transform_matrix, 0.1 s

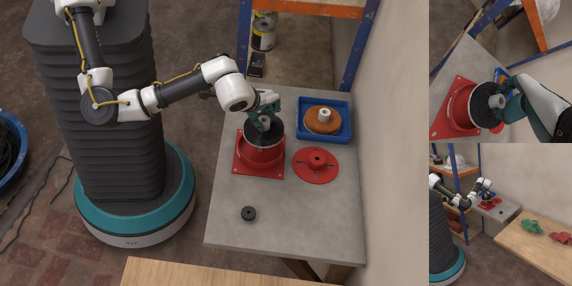R 490 -388 1001, 31 -10 -95, 47 88 6, 24, tips 15 26 124, 25 66 125, 6 64 125, -10 43 56, -22 41 51. Base. Camera 319 -1198 1884, 3 64 -77, 100 -3 1
matrix: -0.826 0.472 0.309 0.490 0.464 0.880 -0.102 -0.388 -0.320 0.059 -0.946 1.001; gripper: 0.024; thumb: 0.015 0.026 0.124; index: 0.025 0.066 0.125; middle: 0.006 0.064 0.125; ring: -0.010 0.043 0.056; little: -0.022 0.041 0.051
base: 0.000 0.000 0.000

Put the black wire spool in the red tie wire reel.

matrix: -0.827 0.472 0.304 0.488 0.465 0.880 -0.102 -0.388 -0.316 0.057 -0.947 0.991; gripper: 0.010; thumb: 0.019 0.063 0.109; index: 0.021 0.046 0.118; middle: 0.005 0.048 0.117; little: -0.021 0.041 0.051
